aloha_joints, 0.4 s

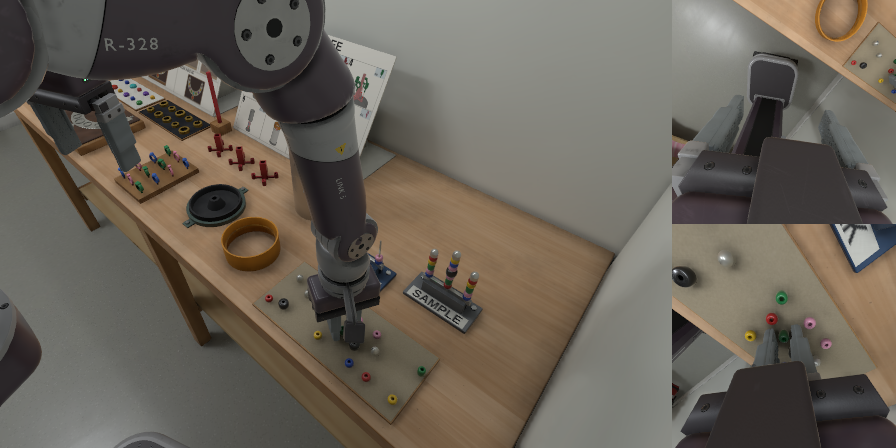R joints 34 52 36 81 0 11 -74, 370 -397 25, 0 0 -100, 65 -76 0, 19. L joints -40 24 7 110 0 39 40, 347 -54 293, 0 0 -100, 0 -100 0, 94. Torso joints 870. Base. Camera 50 -518 592, 66 27 -70, 37 -93 -1
[-0.702, 0.424, 0.115, 1.925, 0.000, 0.678, 0.702, 1.00, 0.590, 0.914, 0.630, 1.405, 0.002, 0.191, -1.295, 0.20, 0.870, 0.000, 0.000, 0.000]

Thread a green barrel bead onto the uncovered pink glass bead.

[-0.701, 0.424, 0.115, 1.925, 0.000, 0.679, 0.702, 1.00, 0.591, 0.927, 0.630, 1.395, 0.003, 0.188, -1.296, 0.20, 0.870, 0.000, 0.000, 0.000]
